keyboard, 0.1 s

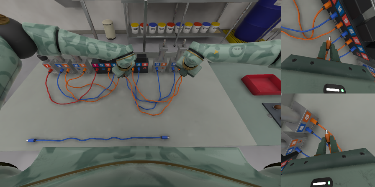R 257 418 400, 20 91 36, 74 10 -66, 14. L -104 418 396, -21 90 37, 72 -11 68, 14. Base. Head 0 58. Camera 521, 0 85 53, 100 0 0

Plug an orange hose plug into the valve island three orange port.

R> a9 w5 q4 x14 L> d13 f1 w6 e4 x14
